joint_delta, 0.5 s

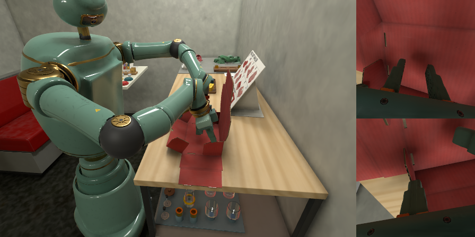R joints 90 31 -84 101 91 -98 98, 576 -108 885, 37 6 -93, -5 100 4, 0. L joints 105 17 -109 87 121 -62 70, 524 -11 852, -1 -36 -93, 19 92 -35, 36. Torso joints 247. Base. Camera 537 -688 1300, -13 86 -50, 99 13 -4

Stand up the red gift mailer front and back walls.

R494498499491492507492500 L600571510649499334288541 T499 B500500500
